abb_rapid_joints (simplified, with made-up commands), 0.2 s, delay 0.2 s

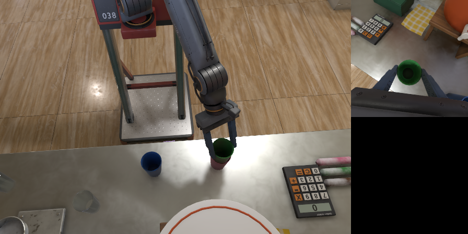R joints -24 31 96 -1 25 0, 720 295 150, 42 18 -89, 40 -92 0, 75. Torso joints 618. Camera 1038 138 938, -50 0 -87, 6 100 -3
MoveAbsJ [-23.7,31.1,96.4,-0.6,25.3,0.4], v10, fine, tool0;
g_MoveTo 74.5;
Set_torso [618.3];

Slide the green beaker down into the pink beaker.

MoveAbsJ [-23.8,32.0,96.8,-0.6,23.9,0.4], v20, fine, tool0;
g_MoveTo 69.7;
